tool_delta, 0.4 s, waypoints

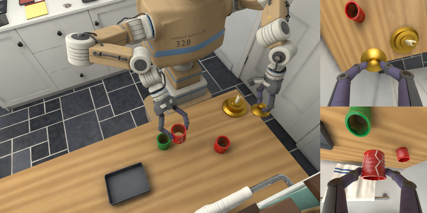R 36 705 364, 41 70 -58, 82 0 57, 50, tips 0 -33 145, 0 33 146. L 377 696 468, 1 98 -20, -8 20 98, 24, tips 0 21 145, 0 -20 145. Base. Camera 860, -4 82 56, 100 5 0

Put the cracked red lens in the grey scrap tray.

R510352514524500524485t500526492i500463487 L500500499500500500486t500470484i500544473 B500500500
